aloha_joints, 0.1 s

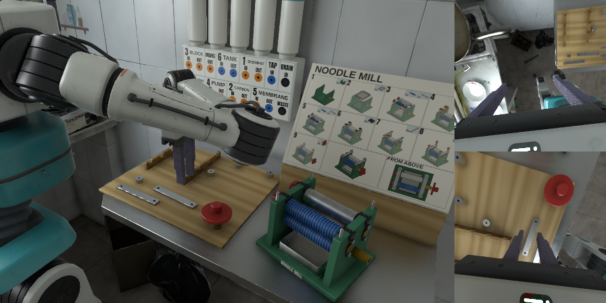R joints 54 57 -67 124 -111 94 148, 358 -237 95, 0 -1 -100, -100 -7 0, 36. L joints 132 55 -95 116 -54 105 -115, 331 230 406, 0 0 -100, 0 -100 0, 128. Torso joints 401. Base. Camera -250 -695 578, 77 42 -47, 49 -87 2
[2.312, 0.957, -1.663, 2.028, -0.951, 1.834, -2.004, 1.00, 0.934, 0.995, -1.169, 2.166, -1.932, 1.643, 2.589, 0.28, 0.401, 0.000, 0.000, 0.000]

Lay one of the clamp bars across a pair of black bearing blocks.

[2.311, 0.957, -1.663, 2.028, -0.951, 1.834, -2.004, 1.00, 0.868, 0.899, -1.209, 2.140, -2.034, 1.617, 2.792, 0.28, 0.401, 0.000, 0.000, 0.000]
